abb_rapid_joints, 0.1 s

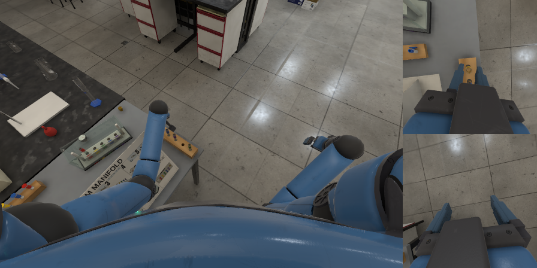R joints 52 -1 125 6 -96 -11, 357 -529 225, 37 -30 -88, -63 -78 0, 94. L joints -9 16 86 -16 -86 44, 597 194 128, 31 22 -92, 59 -81 0, 29. Torso joints 827. Base. Camera 95 -4 885, 48 -3 -88, -6 -100 0
T_ROB_R: MoveAbsJ [51.6,-1.3,124.7,5.8,-95.6,-10.7], vmax, fine, tool0;
T_ROB_R: g_MoveTo 94.0;
T_ROB_L: MoveAbsJ [-9.1,15.9,86.5,-15.8,-86.1,43.9], vmax, fine, tool0;
T_ROB_L: g_MoveTo 29.3;
Set_torso [827.3];
Set_base [0.0,0.0,0.0];

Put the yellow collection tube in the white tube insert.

T_ROB_L: MoveAbsJ [-9.3,15.6,82.5,-16.3,-81.8,44.7], vmax, fine, tool0;
Set_base [0.0,0.1,0.0];
